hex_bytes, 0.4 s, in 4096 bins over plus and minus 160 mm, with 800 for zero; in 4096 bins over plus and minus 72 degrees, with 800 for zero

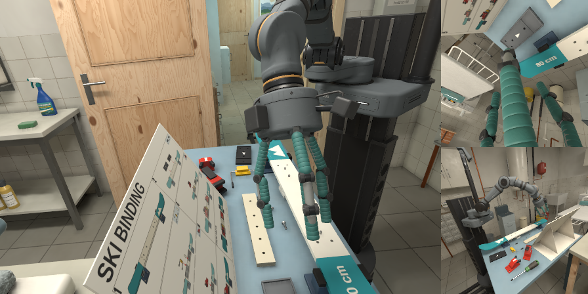R 106 280 286, 5 85 -52, 3 52 85, 91. Base. Camera 471, -3 45 89, 100 7 0

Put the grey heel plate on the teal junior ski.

8C38E9C2488080B7B34E7800800800
